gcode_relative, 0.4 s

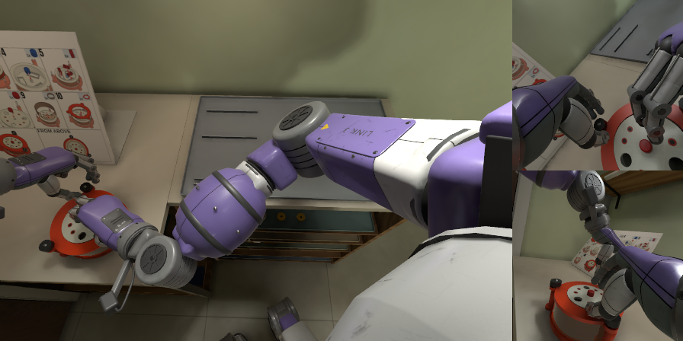R 412 180 75, 44 52 -73, 81 13 58, 31, tips 15 24 124, 24 70 126, 7 70 125, -10 40 66. L 517 181 69, 1 -1 -100, -58 81 -2, 29, tips 15 -25 124, 24 -69 126, 6 -69 125, -10 -40 66. Base. Head -29 60. Camera 128 -33 537, 44 -25 -86, -49 -87 0

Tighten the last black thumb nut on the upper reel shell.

T1 G91 G1 X0.0 Y0.0 Z0.0 A0.0 B0.0 C0.0 S37.6
T2 G91 G1 X-13.0 Y10.5 Z16.7 A-6.8 B-5.3 C3.1 S28.7
